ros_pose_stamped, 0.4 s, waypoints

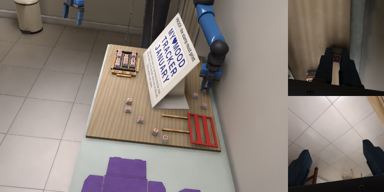R 418 -349 126, 25 -7 -97, 26 97 0, 94. L 557 447 41, 0 0 -100, -5 100 0, 17. Base. Camera 1617 379 839, -73 -16 -67, -31 94 12
right_pose: {position: {x: 0.4177, y: -0.3492, z: 0.1263}, orientation: {x: 0.131, y: 0.983, z: -0.016, w: 0.128}}
right_gripper: {position: 0.0940}
left_pose: {position: {x: 0.5566, y: 0.4475, z: 0.0410}, orientation: {x: -0.026, y: 1.000, z: 0.001, w: 0.000}}
left_gripper: {position: 0.0168}
base: {forward: 0.0000, left: 0.0000, turn_left: 0.000}

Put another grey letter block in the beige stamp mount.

right_pose: {position: {x: 0.4180, y: -0.3495, z: 0.1268}, orientation: {x: 0.132, y: 0.983, z: -0.016, w: 0.128}}
left_pose: {position: {x: 0.5395, y: 0.4304, z: 0.0868}, orientation: {x: -0.022, y: 1.000, z: 0.001, w: 0.001}}
left_gripper: {position: 0.0000}
base: {forward: 0.0001, left: 0.0004, turn_left: -0.001}
